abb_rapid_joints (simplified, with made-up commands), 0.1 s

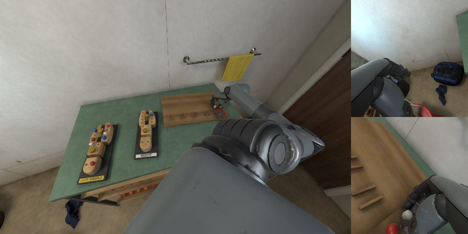R joints -44 48 39 94 75 -49 -20, 239 -710 38, 0 0 -100, 95 -33 0, 22, tips 16 28 123, 25 66 124, 6 66 124, -13 40 66. L joints -10 63 45 133 75 -98 20, 414 443 356, 0 0 -100, -100 0 0, 96, tips 17 13 122, 29 -106 123, 6 -107 125, -18 -107 121. Torso joints 659. Base. Head -52 50. Camera 97 -61 629, 39 -51 -77, -79 -61 0
T_ROB_R: MoveAbsJ [-44.1,47.5,38.9,94.5,75.0,-48.8,-20.1], v10, fine, tool0;
T_ROB_R: g_MoveTo 21.5;
T_ROB_R: Set_thumb [16.4,27.9,123.4];
T_ROB_R: Set_index [25.2,65.9,124.4];
T_ROB_R: Set_middle [5.6,66.1,124.5];
T_ROB_R: Set_ring [-13.1,40.3,66.4];
T_ROB_L: MoveAbsJ [-9.7,62.7,44.8,132.6,74.9,-98.3,19.8], v10, fine, tool0;
T_ROB_L: g_MoveTo 96.0;
T_ROB_L: Set_thumb [16.9,12.7,121.9];
T_ROB_L: Set_index [29.1,-106.0,123.5];
T_ROB_L: Set_middle [5.6,-107.0,124.6];
T_ROB_L: Set_ring [-18.0,-107.0,121.0];
Set_torso [658.6];
Set_base [0.0,0.0,0.0];
Set_head [-52.2,50.0];

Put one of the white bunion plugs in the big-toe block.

T_ROB_R: MoveAbsJ [-44.1,47.5,38.7,94.4,74.9,-48.7,-20.1], v10, fine, tool0;
T_ROB_R: g_MoveTo 21.1;
T_ROB_R: Set_thumb [16.5,28.6,123.4];
T_ROB_R: Set_index [25.1,64.9,124.4];
T_ROB_R: Set_middle [5.6,64.6,124.5];
T_ROB_R: Set_ring [-13.1,40.3,66.5];
Set_base [0.1,0.0,0.0];
